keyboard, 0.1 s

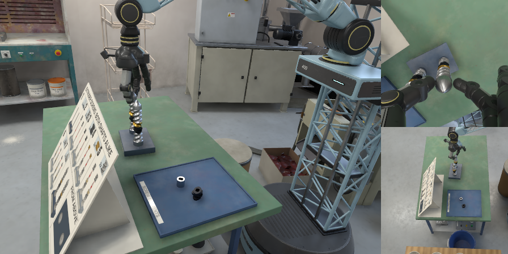R -190 350 910, 1 100 0, 15 0 99, 32, tips 0 -29 175, 30 102 174, 0 26 177, -30 98 174. Camera 532, 3 46 89, 100 -6 0

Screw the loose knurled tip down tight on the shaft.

> q10 z3 index 0 3 -2 ring 0 6 -4
